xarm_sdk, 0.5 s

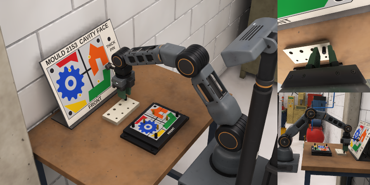R 582 7 53, 1 0 -100, 1 -100 0, 25. Base. Camera -335 1098 1165, 48 -63 -62, -80 -60 -2
arm.set_servo_cartesian([581.7, 6.8, 52.6, 179.9, -0.3, 0.3])
arm.set_gripper_position(230)
base.move(0.0, 0.0, 0.0)

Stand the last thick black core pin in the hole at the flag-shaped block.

arm.set_servo_cartesian([581.4, 6.8, 39.7, 179.9, -0.4, 0.3])
arm.set_gripper_position(176)
base.move(0.2, 0.0, 0.0)
